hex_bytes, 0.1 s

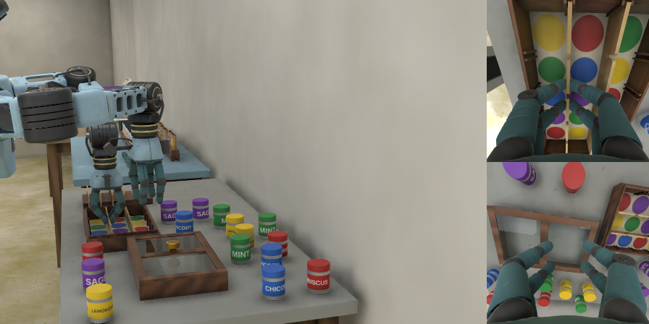R -219 341 1374, 0 100 0, -41 0 91, 41, tips 19 -29 131, 19 29 131, -19 29 131, -19 -29 131. L -365 460 1615, 0 100 -1, 96 0 28, 0, tips 19 8 130, 19 -8 130, -19 -8 130, -19 8 130. Base. Camera 502, 0 19 98, 100 1 0

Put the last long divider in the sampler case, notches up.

800800800800800800A0B8008008008008008008008008008008008007FF8017A0800800800F3F80081A8028007E68038007E680380081A803800800800
